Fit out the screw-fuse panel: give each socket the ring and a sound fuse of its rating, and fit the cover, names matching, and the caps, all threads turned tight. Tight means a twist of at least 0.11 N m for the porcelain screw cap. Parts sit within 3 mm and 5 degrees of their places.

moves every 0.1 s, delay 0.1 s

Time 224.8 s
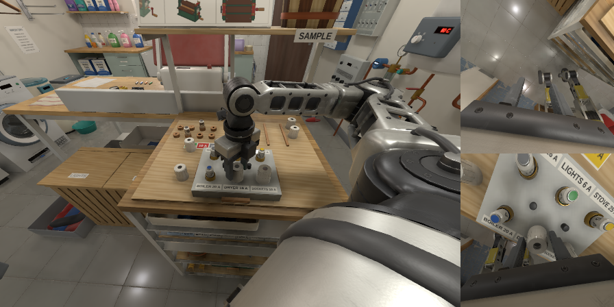C541 R502583326499600500565501576048e574535334 L409568262500600500593500537051e382511195 E460541

R500500500500442500500
R500499500500442500500
R501500500500442500500
R501500500501442500500
R500500500501443500500
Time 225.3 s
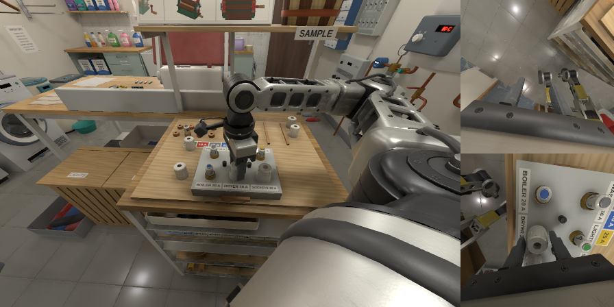C541 R502582326500600499461500592048e574534334 L409566262500600500593500537051e382511195 E460541

R500500500500443500500
R500500500500442500500e499496500
R500500500500442500500
R500500500500442500500
R500500500500442500500
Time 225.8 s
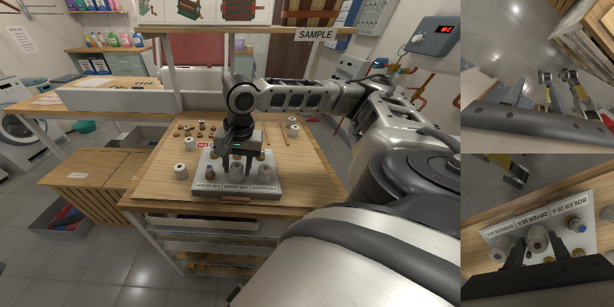C541 R502582326500600500400500507048e574534334 L409567262500600500593500537051e382511195 E460541

R500500500500442500500
R500500500500443500500
R500500500500443500500
R500500500500442500500
R500500500500443500483e501497500
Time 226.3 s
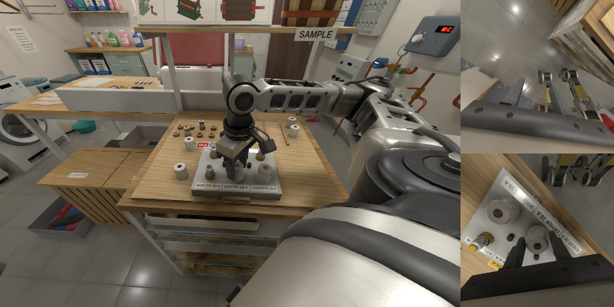C541 R502582326500600500449500414048e574535334 L409567262500600500593500537051e382511195 E460541

R500500500500462500500
R500500500500486500500
hold
R500500500500502500500
R500500500500520500500
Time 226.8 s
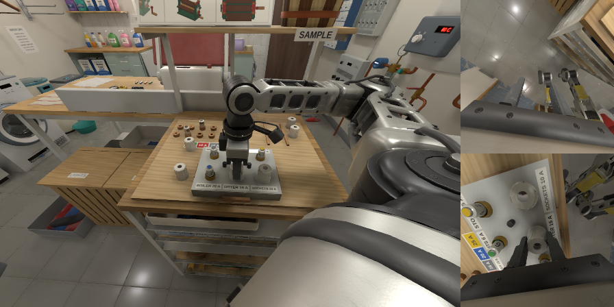C541 R502582326500600500492500400036e574534334 L409567262500600500593500537051e382511195 E460541

R500500500500543500500
R500500500500555500500
R500500500500557500500
R500500500500558500500
R500500500500558500500
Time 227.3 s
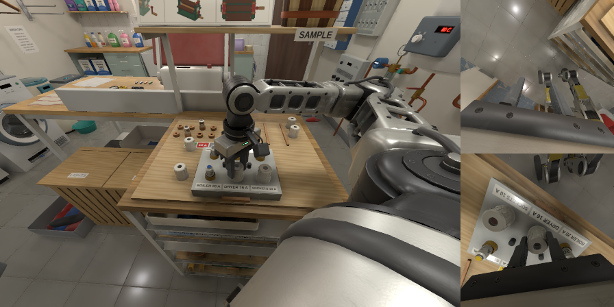C541 R502582326500600500418500442036e574535334 L409567262500600500593500537051e382511195 E460541

R500500500500558500500e501497500
R500500500500558500500
R501500501500558500500
R501500501500558500500
R501500500500558500500
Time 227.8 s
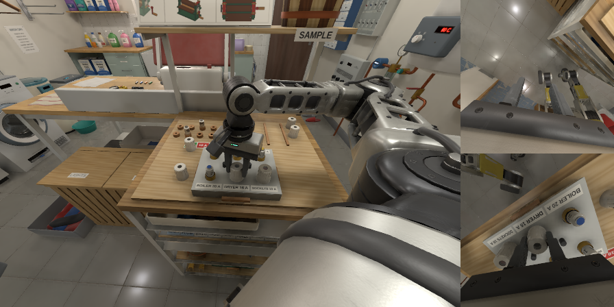C541 R502583326500600500412500547036e574535334 L409567262500600500593500537051e382511195 E460541

R501500500500558500500
R501500500500558500500
R501500500500558500500e499496500
R501500500500558500500
R501500500500558500500
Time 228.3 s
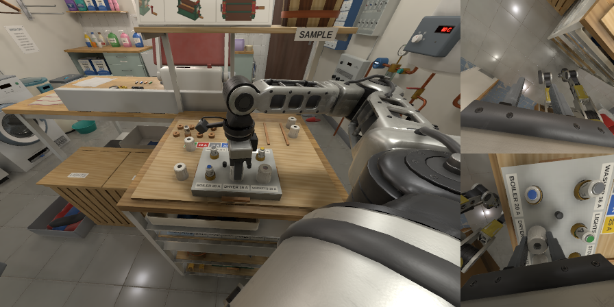C541 R502582326500600500503500600036e574534334 L409567262500600500593500537051e382511195 E460541

R501500500500558500500
R501500500500558500500
R501500500500558500500
R501500499500557500500
R501500499500557500500
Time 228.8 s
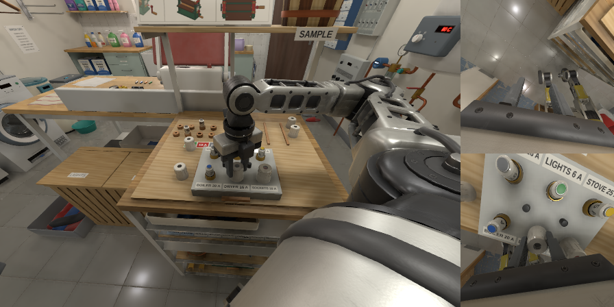C541 R502582326500600500591500542036e574534334 L409567262500600500593500537051e382511195 E460541

R501500499500558500500e500496500
R501500499500558500500
R501500499500558500500
R501500499500558500500
R500500499500556500500
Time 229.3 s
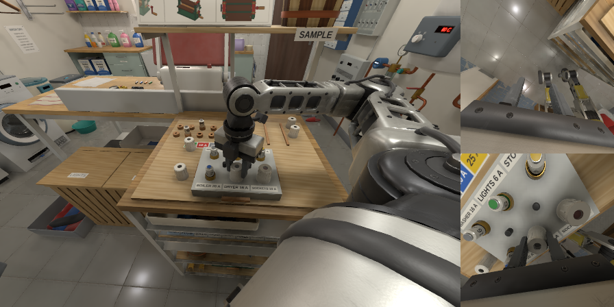C541 R502583326500600500578500437036e574534334 L409567262500600500593500537051e382511195 E460541

R500500499500538500500
R500500499500515500500
hold
hold
R500500500500499500512
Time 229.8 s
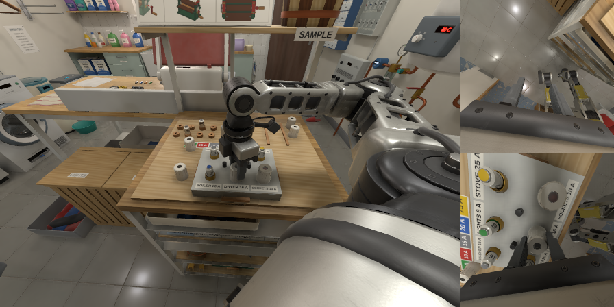C541 R502583326500600500542500409036e574535334 L409567262500600500593500537051e382511195 E460541

hold
hold
R500500500
R500500500500491500500
R500500500500468500500
R500500500500450500500
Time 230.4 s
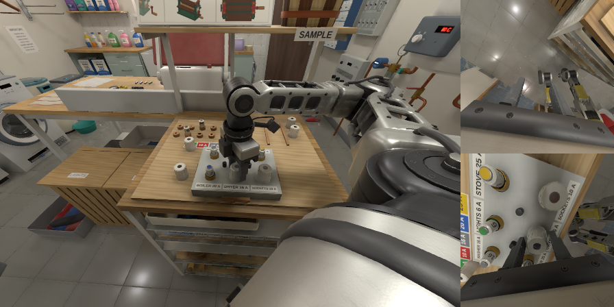C541 R502583326500600500545500411048e574535334 L409567262500600500593500537051e382511195 E460541

R500500500500444500500e500496500
R500500500500443500500
R500499500500442500500
R500500500499442500500
R500500500499442500500
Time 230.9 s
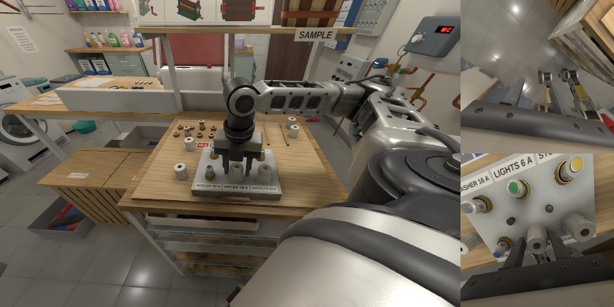C541 R502583326500600500600500497048e574534334 L409567262500600500593500537051e382511195 E460541

R500500500500442500500
R500500500501443500500
R500500500501443500500
R500500500500442499500e499499501
R500500500500442499500
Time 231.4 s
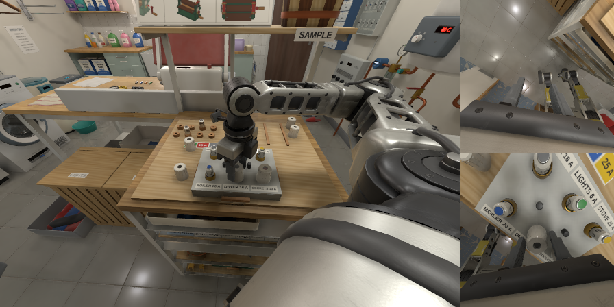C541 R502583326500600500548500588048e574535334 L409567262500600500593500537051e382511195 E460541

R500500500500443500500
R500501499500452500482
R500500500500474500500
R500500500500492500500
hold
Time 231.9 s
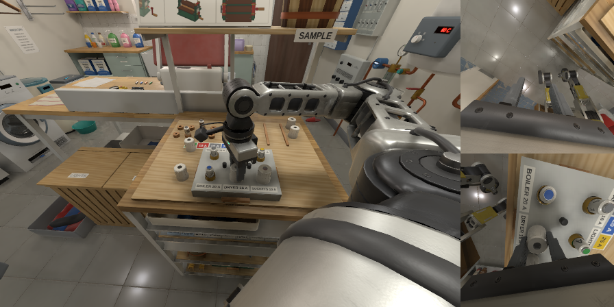C541 R502584326500600500464500593036e574536334 L409568262500600500593500537051e382511195 E460541

R500500499500509500500
R500500499500530500500
R500500499500546500500e500496501
R500500499500552500500
R500500500500553500500
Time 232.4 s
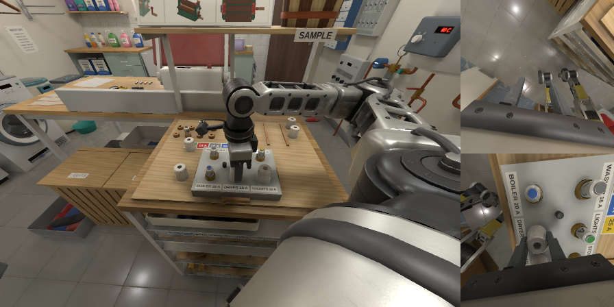C541 R502583326500600500491500600036e574535334 L409567262500600500593500537051e382512195 E460541

R500500500500553500500
R500500500500554500500
R500500500500554500500
R500500500500553500500
R500500500500553500500
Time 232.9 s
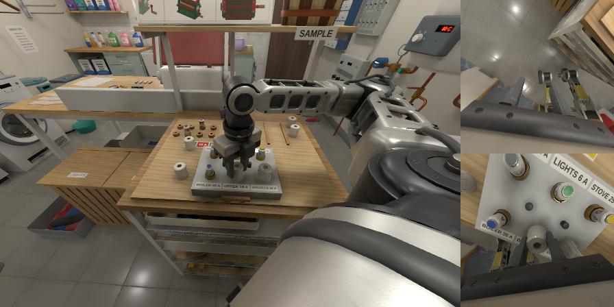C541 R502583326500600500586500552036e574534334 L409566262500600500593500537051e382511195 E460541

R500500500500551500500
R501500500500544500500e501497499
R501500500500537500500
R501500501501532500504
R501500501500524500500
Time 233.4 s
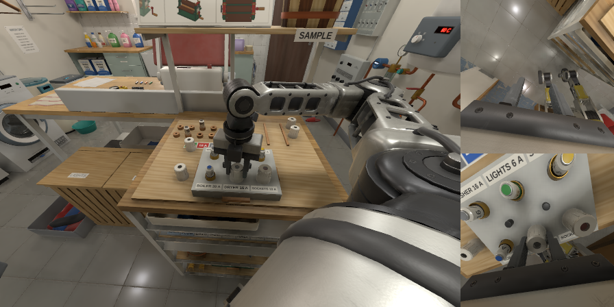C541 R502584325500600499597500474037e574535334 L409567262500600500593500537051e382511195 E460541

R501500501500513500504
hold
R502500501
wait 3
R500500500500500500500
hold
hold
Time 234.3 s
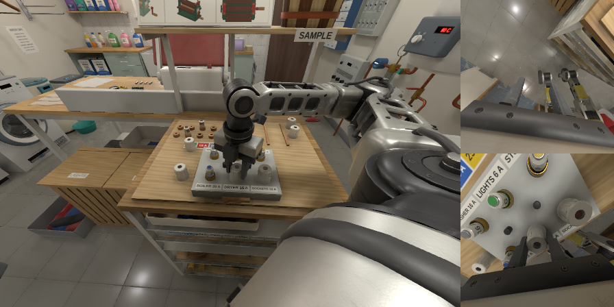C541 R502584325500600499586500449036e574535334 L409567262500600500593500537051e382511195 E460541

hold
R501500500500500500514
hold
hold
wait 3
R500490501500501500500
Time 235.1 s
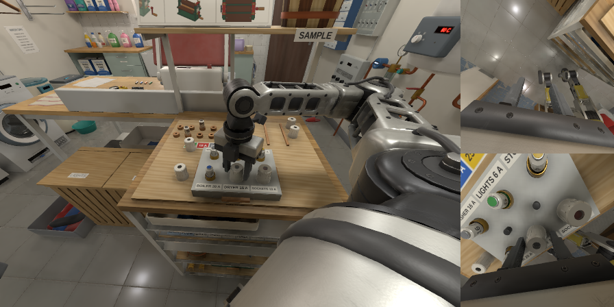C541 R502584325500600499586500449050e574535334 L409567262500600500593500537051e382511195 E460541

R501479501
R500470500500498500500
R497467501500493500500
R487479503500478499500
R477494505500462499503
